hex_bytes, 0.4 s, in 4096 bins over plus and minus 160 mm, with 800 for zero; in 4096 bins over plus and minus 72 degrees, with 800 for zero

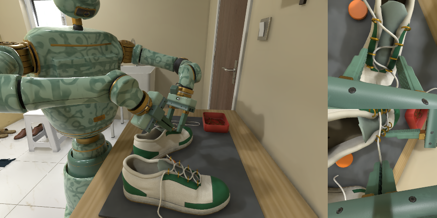R 15 262 504, 60 71 37, 48 -69 55, 2. L 37 313 603, -29 91 -29, -69 1 72, 52. Base. Camera 406, 0 37 93, 100 0 0

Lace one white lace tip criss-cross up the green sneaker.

6F979E5D97F57B681BFFF8007FF8007F47FF7FE951800800800
